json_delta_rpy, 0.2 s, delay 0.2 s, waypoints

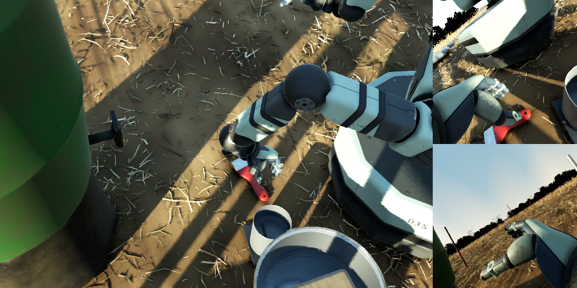R 543 -96 466, 62 78 4, 75 -61 26, 81, tips 13 -10 103, 18 89 104, 3 90 105, -11 90 102. L 390 243 126, -20 19 -96, 52 85 6, 45, tips 12 -10 105, 18 -68 105, 3 -68 105, -11 -68 102. Camera 246 921 1194, 24 -54 -81, -90 -43 2

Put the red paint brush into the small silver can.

{"right": {"position": {"x": 0.1, "y": 0.7, "z": 0.1}, "rotation": {"roll": 0.1, "pitch": 0.5, "yaw": -0.1}}, "left": {"position": {"x": 20.6, "y": -18.6, "z": -52.5}, "rotation": {"roll": -10.4, "pitch": -6.5, "yaw": -0.8}, "thumb": {"thumb_x": 0.1, "thumb_y": 0.3, "thumb_z": 0.0}, "index": {"index_x": 0.0, "index_y": -0.1, "index_z": 0.0}, "middle": {"middle_x": 0.3, "middle_y": 0.6, "middle_z": -0.1}, "ring": {"ring_x": 0.0, "ring_y": 0.4, "ring_z": 0.3}}}
